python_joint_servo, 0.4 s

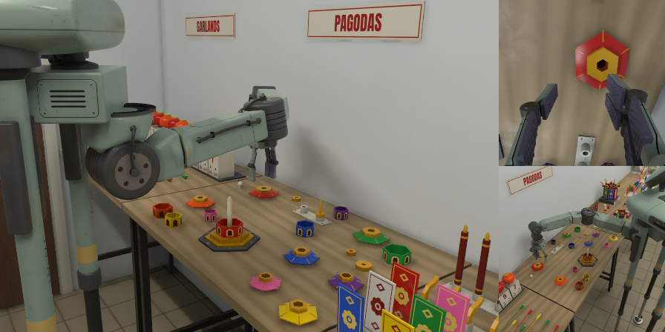R joints -31 98 -94 60 -80 91 -35, 542 571 82, -2 -1 -100, 81 59 -2, 63. Torso joints 617. Base. Camera 402 -844 507, 7 96 -27, 100 -7 1
arm.servo_j([-0.538, 1.708, -1.649, 1.048, -1.397, 1.583, -0.618])
arm.gripper.move(0.063)
torso.move(0.617)
base.move(0.000, 0.000, 0.000)

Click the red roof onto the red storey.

arm.servo_j([-0.667, 1.681, -1.665, 0.811, -1.421, 1.575, -0.737])
